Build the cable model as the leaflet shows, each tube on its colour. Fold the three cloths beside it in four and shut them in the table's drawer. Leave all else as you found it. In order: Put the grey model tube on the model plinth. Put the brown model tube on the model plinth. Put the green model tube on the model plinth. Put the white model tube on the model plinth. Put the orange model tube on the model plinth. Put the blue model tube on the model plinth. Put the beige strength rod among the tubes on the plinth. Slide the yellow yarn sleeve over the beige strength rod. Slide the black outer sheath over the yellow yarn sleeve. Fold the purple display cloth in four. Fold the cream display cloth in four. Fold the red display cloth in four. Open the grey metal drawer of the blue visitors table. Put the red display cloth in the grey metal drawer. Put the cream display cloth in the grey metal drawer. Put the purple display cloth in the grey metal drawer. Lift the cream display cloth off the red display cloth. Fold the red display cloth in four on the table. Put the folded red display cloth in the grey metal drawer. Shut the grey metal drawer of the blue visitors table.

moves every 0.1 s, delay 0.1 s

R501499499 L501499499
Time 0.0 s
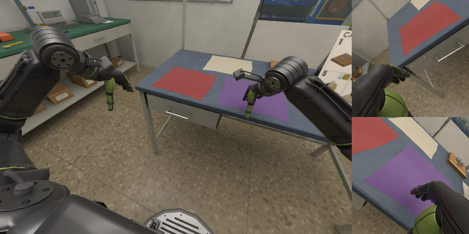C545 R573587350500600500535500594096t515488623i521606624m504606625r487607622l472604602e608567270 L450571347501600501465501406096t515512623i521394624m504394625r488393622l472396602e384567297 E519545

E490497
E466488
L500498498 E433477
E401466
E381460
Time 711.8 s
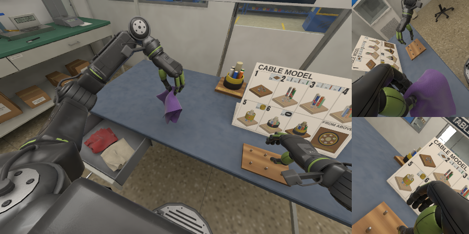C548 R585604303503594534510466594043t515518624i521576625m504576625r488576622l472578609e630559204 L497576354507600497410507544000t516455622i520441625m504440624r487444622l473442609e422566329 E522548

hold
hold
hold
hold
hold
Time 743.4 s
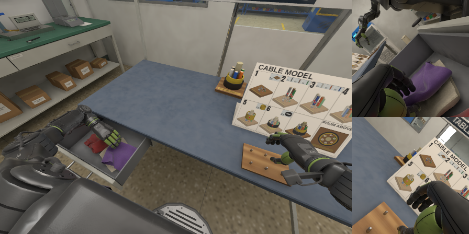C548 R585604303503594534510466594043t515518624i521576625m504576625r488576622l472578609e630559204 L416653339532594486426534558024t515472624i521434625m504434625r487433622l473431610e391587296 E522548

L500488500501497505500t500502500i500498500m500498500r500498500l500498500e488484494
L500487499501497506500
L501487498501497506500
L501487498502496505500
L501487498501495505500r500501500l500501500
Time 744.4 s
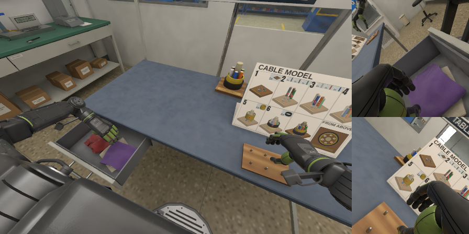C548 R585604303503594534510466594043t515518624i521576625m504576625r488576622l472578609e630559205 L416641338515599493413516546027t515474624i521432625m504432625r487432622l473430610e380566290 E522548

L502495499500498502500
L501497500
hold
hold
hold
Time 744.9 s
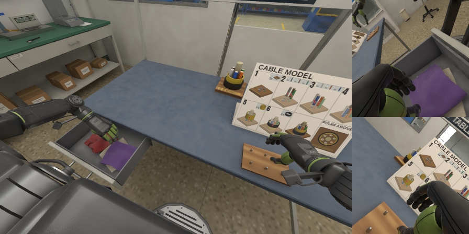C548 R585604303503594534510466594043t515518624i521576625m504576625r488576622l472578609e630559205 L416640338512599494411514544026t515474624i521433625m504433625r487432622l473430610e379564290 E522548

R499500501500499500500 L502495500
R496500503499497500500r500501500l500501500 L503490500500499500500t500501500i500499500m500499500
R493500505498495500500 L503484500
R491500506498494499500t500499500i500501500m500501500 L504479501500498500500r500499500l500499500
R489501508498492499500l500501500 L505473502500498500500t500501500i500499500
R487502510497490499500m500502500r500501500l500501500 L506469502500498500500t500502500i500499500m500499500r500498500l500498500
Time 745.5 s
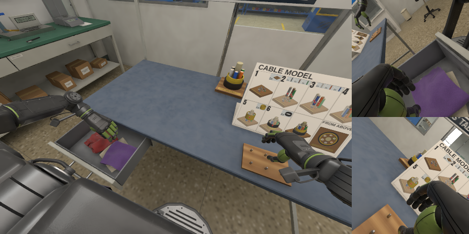C548 R582605305502595532503468595043t515518624i521576625m504576625r488576622l472578609e630559208 L417634338513599494411514543028t515474624i521432625m504432625r487432622l473430610e379557290 E522548

R485501510497490499500t500499500m500501500 L508468502500498500500i500499500
R485501510497490499500t500498500i500501500m500501500r500502500l500502500 L510468503500497500500i500499500m500498500l500498500
R485501510497490499500 L513470504500496499500i500499500r500499500
R486501510497490499500i500502500m500501500 L516472506500494499500t500501500i500498500r500499500e500489496
R486501510497490499500m500501500r500501500 L520477508500491499500i500499500m500499500e498497495
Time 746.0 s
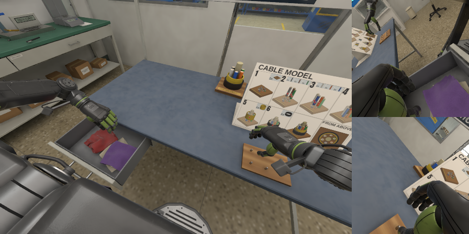C548 R573606311498597526483474595047t515516624i521577625m504577625r487578622l472580609e630559220 L423616340513599495408514537031t515476624i521430625m504430625r487430622l473427610e380540290 E522548

R485501510497490499500t500499500m500502500r500501500l500501500 L524481509500490499500t500502500i500499500m500499500r500499500l500499500e497504495
R485501511498490499500 L527484510500489499500e498506498
R485502510497490499500t500498500i500501500r500502500l500502500 L528486511500489499500i500499500m500499500r500499500l500498500e500506502
R485500510497490499500r500501500 L528486512500490498500i500499500
R485501510497490499500t500498500i500502500m500501500r500502500 L528486511500490498500t500501500i500498500m500499500r500498500
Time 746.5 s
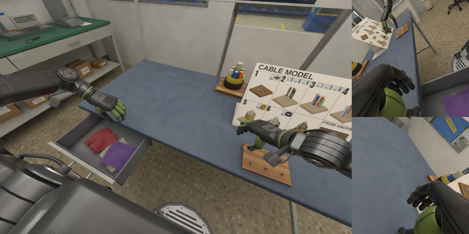C548 R565607317496598519465481592050t515514624i521579625m504579625r487580622l472582609e628558232 L436607346515599497403516519034t515478624i521429625m504429625r487428622l473426610e379543290 E522548

R485501510497490500500r500501500 L527487512500489499500i500499500m500499500
R485501510497490500500i500502500m500502500l500501500e493493521 L526489513500488499500t500502500i500499500m500498500l500499500e500533502
R486501510498490499500t500499500m500501500r500501500 L523491513501487498500i500499500m500499500
R485500510498490499500t500499500m500501500l500502500 L519492512501487497500m500499500r500499500l499498500e501525501
R485500509497491499500m500501500r500501500 L518494512501488497500i500499500m500499500e503517504
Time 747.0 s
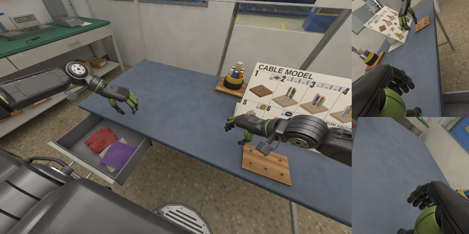C548 R557608323495599513448486584053t515513624i521581625m504581625r487581622l472583609e625555243 L449602352519598501402519498038t514480624i521427625m504427625r487426622l473424610e379556291 E522548

R486501510497491499500t500498500i500501500r500501500 L517495513501487497500t501501500i500499500r500499500e503514504
R487502509497491499500m500501500r500501500 L515496512501488498500i500499500m500499500e503511504
R489501507498492499500i500501500m500501500r500501500 L513496509501490498500t500502500i500499500m500499500r500499500l500499500e502510502
R491499505499494499500r500501500 L511496507501492498500t500501500e502507502
R492499504499495500500 L509498505500493498500
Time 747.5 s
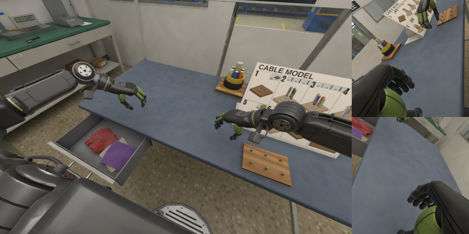C548 R550609328495600507435492576056t515511624i521582625m504582625r487583622l472585609e620554253 L457600359522597506405523477041t515481624i521426625m504425625r487425622l472423610e381562292 E522548

R494499503499496500500 L507497504501495499500
R496500502499497500500 L505497503501497500500
L503498501500498500500
hold
hold
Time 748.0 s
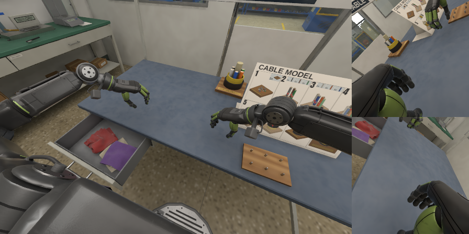C548 R547609329495600505431493572056t515511624i521582625m504583625r487583622l472585609e618554255 L460599361523597507407524471041t515481624i521425625m504425625r487425622l472422610e381564293 E522548

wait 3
R501499498
hold
L501498498
hold
hold
B499501500
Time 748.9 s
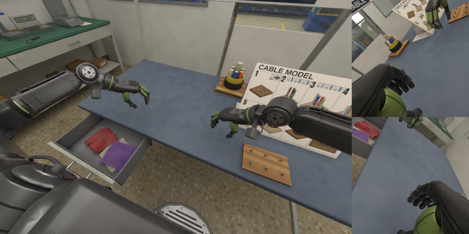C548 R547609329495600505431493572056t515511624i521582625m504583625r487583622l472585609e618554255 L460599361523597507407524471041t515481624i521425625m504425625r487425622l472422610e381564293 E522548

B498506500
B496512499
B493519498
B490525498
B488531498
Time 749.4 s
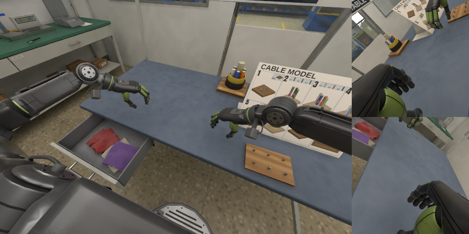C548 R547609329495600505431493572057t515511624i521582625m504583625r487583622l472585609e616554255 L460599361523597507407524471041t515481624i521425625m504425625r487425622l472422610e379564293 E522548

B486537497
B484542496
B482547496
B480551496
L499499499 B479555496
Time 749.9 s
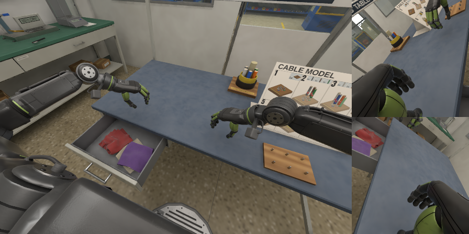C548 R547609329495600505431493572057t515511624i521582625m504583625r487583622l472585609e618554255 L460599361523597507407524471041t515481624i521425625m504425625r487425622l472422610e381564293 E522548

B478558496
B477561496
B476563495
B476564495
B475565495
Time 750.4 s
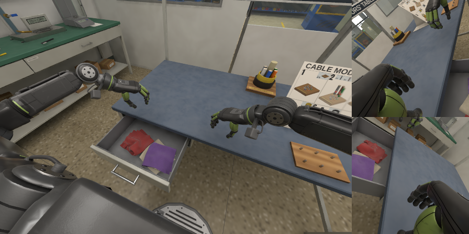C548 R547609329495600505431493572057t515511624i521582625m504583625r487583622l472585609e615554255 L460599361523597507407524471041t515481624i521425625m504425625r487425622l472422610e378564293 E522548

B475566495
R501499499 B475566494
B476564495
B476561495
B477560495
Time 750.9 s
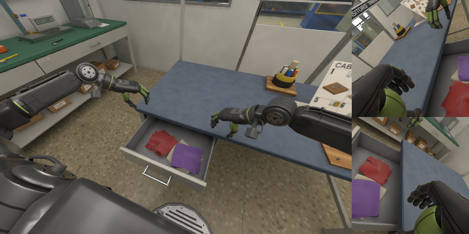C548 R547609329495600505431493572057t515511624i521582625m504583625r487583622l472585609e616554255 L460599361523597507408524471041t515481624i521425625m504425625r487425622l472422610e378564293 E522548

B479557495
B480553496
B481548497
B483545497
B485539497
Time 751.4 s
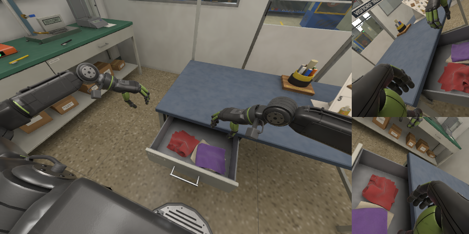C548 R548609329495600505431493572057t515511624i521582625m504583625r487583622l472585609e617554255 L460599361523597507407524471041t515481624i521425625m504425625r487425622l472422610e379564293 E522548

B487534497
B489528498
B492522498
B494516499
B496509499
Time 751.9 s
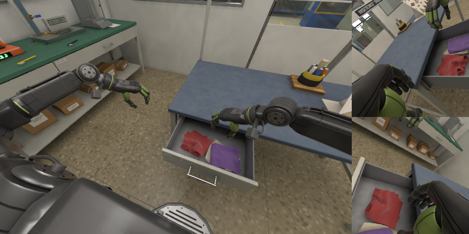C548 R548609329495600505431493572057t515511624i521582625m504583625r487583622l472585609e620554255 L461599361523597507408524471041t515481624i521425625m504425625r487425622l472422610e382564293 E522548

hold
hold
hold
hold
hold
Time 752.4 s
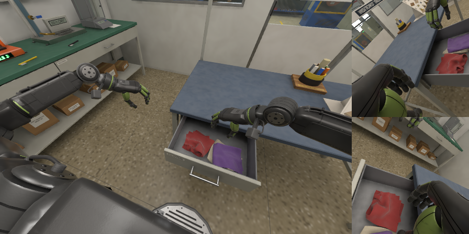C548 R547609329495600505431493572057t515511624i521582625m504583625r487583622l472585609e618554255 L460599361523597507407524471041t515481624i521425625m504425625r487425622l472422610e381564293 E522548

hold
hold
hold
E496500
E477500
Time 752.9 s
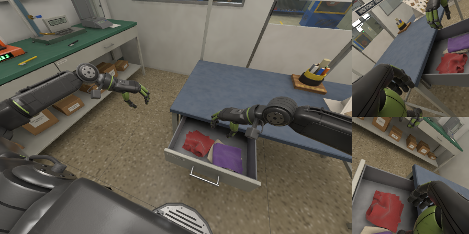C548 R547609329495600505431493572057t515511624i521582625m504583625r487583622l472585609e619554255 L460599361523597507407524471041t515481624i521425625m504425625r487425622l472422610e381564293 E522548

R500499499 E449500
E425500
E420500
E437500
hold
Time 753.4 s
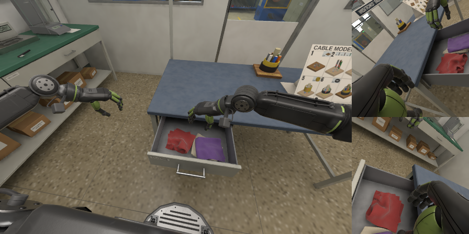C548 R516609339494600503413493548057t515511624i521582625m504583625r487583622l472585609e606554289 L423599344520597514420524445041t515481624i521425625m504425625r487425622l472422610e368564256 E505548

hold
hold
hold
hold
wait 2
R500502499
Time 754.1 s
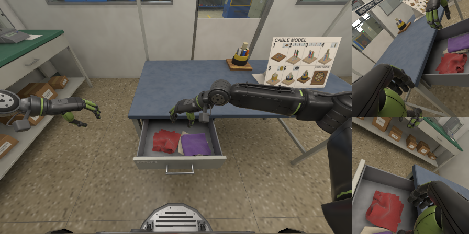C548 R506609340494600503409493541057t515511624i521582625m504583625r487583622l472585609e600554299 L414599337519597515425524438041t515481624i521425625m504425625r487425622l472422610e366564244 E500548

R498506498500499500500
R496511497
R494515498500499500500t500501500
R492519497500498500500
R492522497500498500500i500499500r500499500l501499500
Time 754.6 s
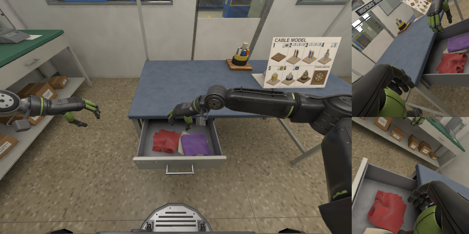C548 R503616340494600502408493539056t515511624i521582625m504583625r487583622l472585609e597558300 L414599337519597515425524438041t515481624i521425625m504425625r487425622l472422610e366564244 E500548

R492524496500498500500m500499500
R491524496501498500500t500501500
R491524496501497499500
R490524496i500499500r500499500e486510506
R491524497500498500500m500499500
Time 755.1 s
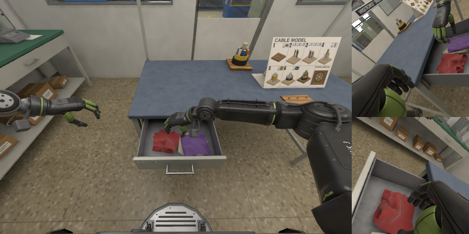C548 R498630338495600502406495535054t515512625i521581625m504582625r487582622l473584609e592565303 L414599337519597515425524438041t515481624i521425625m504425625r487425622l472422610e366564244 E500548

R491523497500498500500r500499500l500499500
R492524497500497500500t501505500i500498500m500499500
R493523497t500501500i500499500
R495522497500499500500
R497519498i500501500
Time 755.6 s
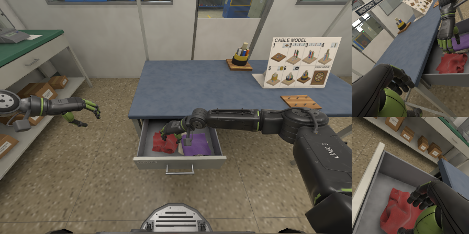C548 R494643337495600501405495531051t515514625i521580625m504581625r487581622l473583609e586573304 L414599337519597515425524438041t515481624i521425625m504425625r487425622l472422610e366564244 E500548

R499516499t500499500
R501513499
R502510499
R501507499
hold
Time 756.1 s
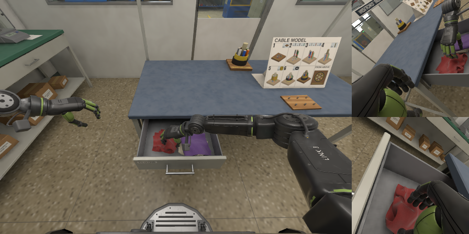C548 R493650337495600501405495531052t515514625i521580625m504581625r487581622l473583609e585576303 L414599337519597515425524438041t515481624i521425625m504425625r487425622l472422610e366564244 E500548

hold
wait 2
R501501500t500501500i500499500r500499500l500499500
R501503500t500506500i500497500m500498500r500497500l500497500
R502506499t500503500m500497500
R502508499501499501500t500507499i500496500r500496500l500496500
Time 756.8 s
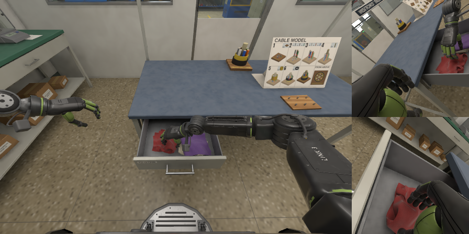C548 R493651337495600501405495531048t515516625i521579625m504580625r487580622l473581609e584578303 L414599337519597515425524438041t515481624i521425625m504425625r487425622l472422610e366564244 E500548

R502509500t500501500m500496500r500497500
R502508500t500505500i500497500m500499500e498502500
R502508499t500499500i500499500m500498500e497502501
R501508500t500499500r500499500
R501508499
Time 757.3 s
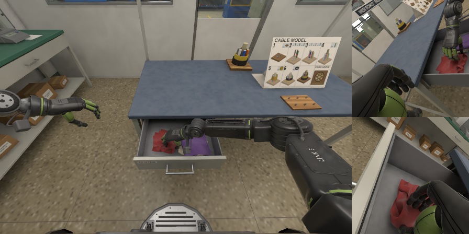C548 R494656337494600502405494531041t515520624i521575625m504576625r487576622l473578609e583580303 L414599337519597515425524438041t515481624i521425625m504425625r487425622l472422610e366564244 E500548

R501505499
R501504499
R501503499
hold
hold
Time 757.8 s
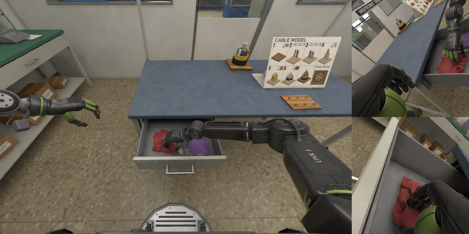C548 R494659337494600502405494531042t515519624i521575625m504576625r487576622l473578609e583581302 L414599337519597515425524438041t515481624i521425625m504425625r487425622l472422610e366564244 E500548

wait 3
R501500500
R501501500
R500501499
R500501499
hold
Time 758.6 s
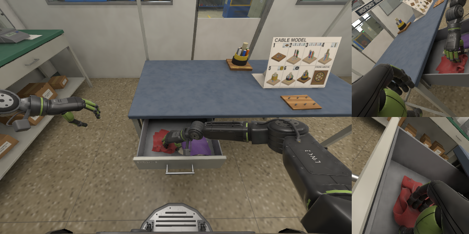C548 R494660337494600502405494531042t515519624i521575625m504576625r487576622l473578609e583582302 L414599337519597515425524438041t515481624i521425625m504425625r487425622l472422610e366564244 E500548

R501501499
hold
R501499499
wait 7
R501500500t500501500i500498500m500498500r500498500l500498500
R501501500t500505500i500497500r500495500l500494500
R502501499501500501500t501513498i500494499m500497499r500495500
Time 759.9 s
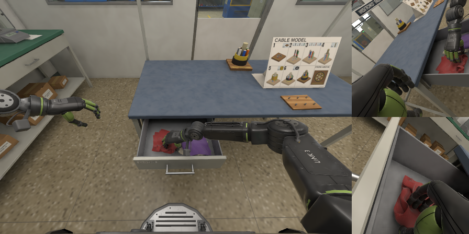C548 R494660337494600502405494531041t515519624i521574625m504575625r488575622l473577609e583582302 L414599337519597515425524438041t515481624i521425625m504425625r487425622l472422610e366564244 E500548

R503501498t501521495i500490498m500495498r500496500l500495500
R503501498500500501500t502522494i500489498m500494499r500496500l500497500
R502500498500500501500t501515495i500491498m500494499r500496500l500497500
R503500499t500509498i500493499m500495500r500496500l500496500
R503500499501500501500t500503500m500496500r500496500l500495500
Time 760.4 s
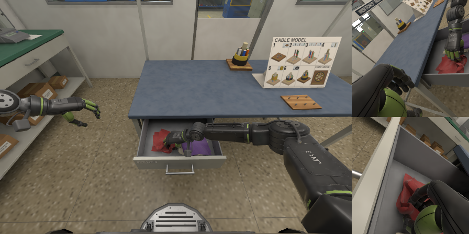C548 R495661337493600503405493531008t517542619i521562623m504567624r488567622l473570609e584582301 L414599337519597515425524438041t515481624i521425625m504425625r487425622l472422610e366564244 E500548

R503501498501500502500m500497500r500496500
R503501498t500502500i500496499m500497500r500496500l500496500
R503501498t500500501i500497500r500496500l500497500
Rt499498502i500498501l500497500
Rt499495502i500500501m500500501r500497500
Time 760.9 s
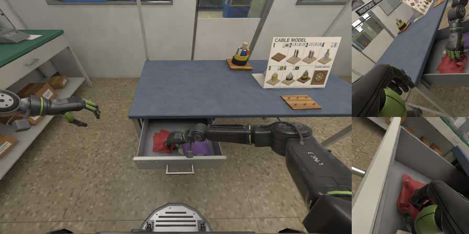C548 R496661337491600504405490531006t516541621i521561624m504563624r488562622l472564609e585583301 L414599337519597515425524438041t515481624i521425625m504425625r487425622l472422610e366564244 E500548

Rt499495502l500498500
Rt499496501m500500501r500497500l500498500
Rt500496501l500498500
Rt500495502
Ri500501501
hold
Rl500499500
Rr500499500
R502502498500500500500t499496501
R503502498t499495501r500501500l500501500
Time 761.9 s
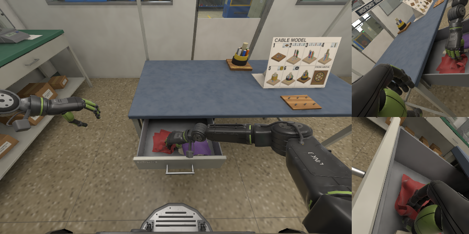C548 R496661337491600504405490531010t516537623i521561625m504563625r488558622l472559609e585583301 L414599337519597515425524438041t515481624i521425625m504425625r487425622l472422610e366564245 E500548

R504502498500500501500t499496501i500499500r500500499l501500500
R504501498t500502500i500497499m500499500
Rt501508498i500493498m500497499r500499500l500499500
R502501498500500501500t502515494i500490496m500495498
R502501498t502517493i500489496m500495498r500499500
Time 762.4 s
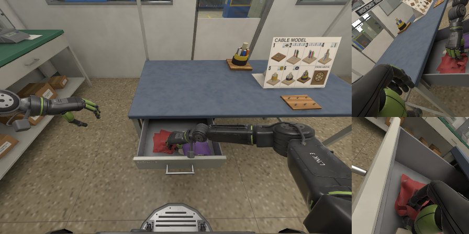C548 R497661337490599504405489531006t516539623i521559625m504561624r487558622l473559609e587583300 L414599337519597515425524438041t515481624i521425625m504425625r487425622l472422610e366564244 E500548

R502500498500500501500l500499500
R502500498i499490497
R502501499500500501500r500499500
R502501499
Rt502515494m500497499r500498500l500499500
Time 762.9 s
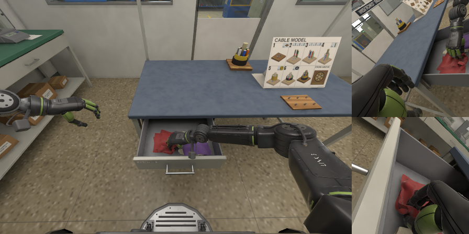C548 R497661336487599504406487531003t516541622i521559625m504559624r487557622l472558609e588583299 L414599337519597515425524438041t515481624i521425625m504425625r487425622l472422610e366564244 E500548

R502501499
Ri500489496
R502500499m500497499
Rr500498500
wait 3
R501499499
hold
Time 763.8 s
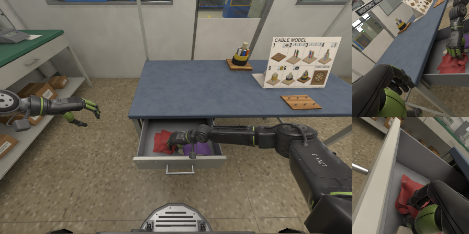C548 R497661336487599504406487531002t516542622i522559625m504558624r487556622l472557609e588583299 L414599337519597515425524438041t515481624i521425625m504425625r487425622l472422610e366564244 E500548

R500498499m500497499l500499500
R499497499
R498495499
R498493499t502515494i499488496
R497490499
